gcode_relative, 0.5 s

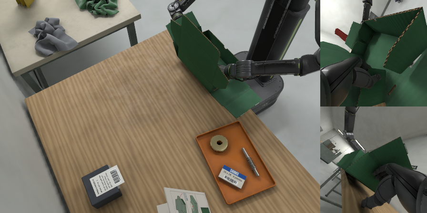R 447 -116 823, 25 79 -56, 17 53 83, 65, tips 12 1 105, 18 81 105, 3 78 105, -10 78 103, -23 78 91. L 493 173 826, 33 -6 -94, 0 100 -7, 0, tips 24 -40 102, 17 -45 105, 4 -38 101, -10 -35 100, -23 -47 91. Base. Camera 1035 694 1872, -21 -45 -87, -85 52 -6

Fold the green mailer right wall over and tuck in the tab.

T1 G91 G1 X2.3 Y-46.7 Z28.2 A0.0 B0.0 C-0.2 S79.6
T1 M100 (thumb) 0.0 -1.0 0.0
T1 M100 (index) -0.6 3.1 -0.4
T1 M100 (middle) 0.0 1.1 0.0
T1 M100 (ring) 0.0 1.4 0.1
T1 M100 (little) -0.1 1.7 -0.8
T2 G91 G1 X0.4 Y-2.1 Z-1.7 A3.2 B0.3 C-0.1 S0.0
